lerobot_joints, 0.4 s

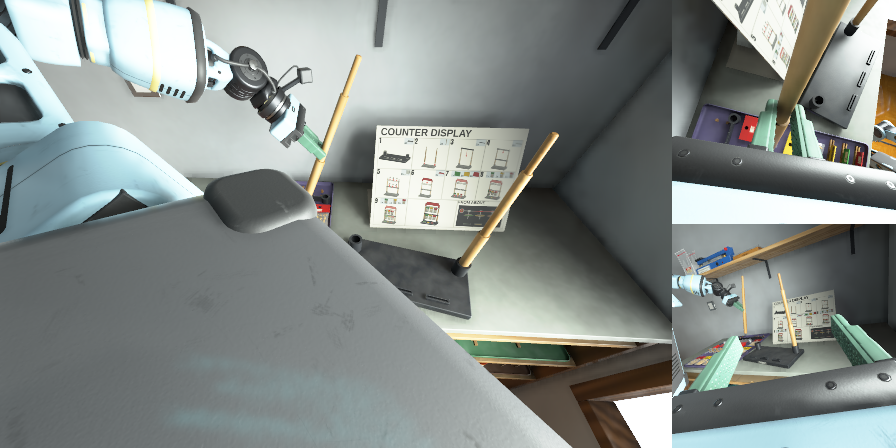R joints -4 46 29 109 146 -69 106, 362 -366 293, 40 90 19, 91 -40 -1, 101. L joints 31 121 -37 114 -34 35 -59, 385 478 276, 53 -36 -77, -63 -78 -7, 17. Torso joints 502. Base. Head 50 47. Camera 86 61 576, 43 52 -74, 77 -64 0
{"right_j1.pos": -4.2, "right_j2.pos": 46.4, "right_j3.pos": 29.2, "right_j4.pos": 108.9, "right_j5.pos": 145.9, "right_j6.pos": -68.9, "right_j7.pos": 106.0, "right_grip.pos": 92, "left_j1.pos": 31.0, "left_j2.pos": 120.9, "left_j3.pos": -37.2, "left_j4.pos": 114.2, "left_j5.pos": -33.7, "left_j6.pos": 35.4, "left_j7.pos": -58.6, "left_grip.pos": 15, "t1.pos": 501.6, "forward.pos": 0.0, "left.pos": 0.0, "turn_left.pos": 0.0, "pan.pos": 50.1, "tilt.pos": 47.4}

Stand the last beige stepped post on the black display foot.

{"right_j1.pos": -4.1, "right_j2.pos": 46.5, "right_j3.pos": 29.2, "right_j4.pos": 108.9, "right_j5.pos": 145.9, "right_j6.pos": -68.9, "right_j7.pos": 106.0, "right_grip.pos": 92, "left_j1.pos": 41.8, "left_j2.pos": 112.3, "left_j3.pos": -47.7, "left_j4.pos": 127.1, "left_j5.pos": -30.5, "left_j6.pos": 19.1, "left_j7.pos": -62.5, "left_grip.pos": 0, "t1.pos": 501.6, "forward.pos": 0.0, "left.pos": 0.0, "turn_left.pos": 0.0, "pan.pos": 49.9, "tilt.pos": 47.4}
